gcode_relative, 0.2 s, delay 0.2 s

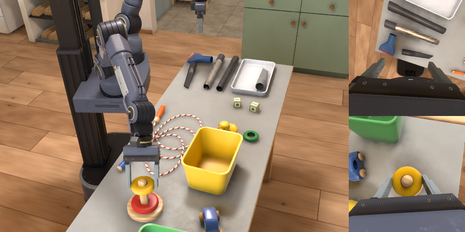R 284 -794 873, 2 -53 -85, -100 -4 0, 74. L 432 107 1009, 0 0 -100, 0 -100 0, 110. Base. Camera 509 -1664 1778, -10 80 -59, 99 9 -5

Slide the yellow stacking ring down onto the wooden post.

T1 G91 G1 X0.3 Y0.1 Z-21.5 A0.0 B0.0 C0.0 S65.1
